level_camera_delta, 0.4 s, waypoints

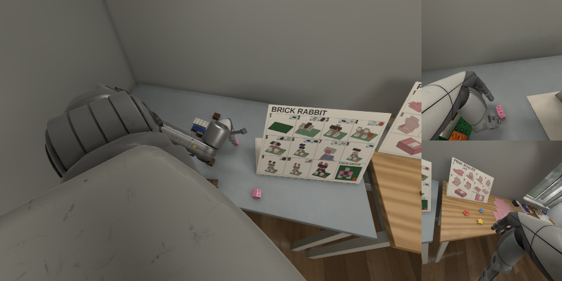R 657 412 -78, 0 100 0, 83 0 56, 104, tips 9 -10 133, 25 112 135, 7 113 135, -11 113 131. L 102 710 515, 40 92 5, 12 0 -99, 22, tips 14 -23 134, 17 -76 135, 7 -47 80, -11 -43 71. Base. Head 55 55. Camera 767, 0 82 57, 100 0 0

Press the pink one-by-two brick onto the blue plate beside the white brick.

R500500501500500500500 L500507501500500500503t499501501i499496500m500500499r500500500 B500500500
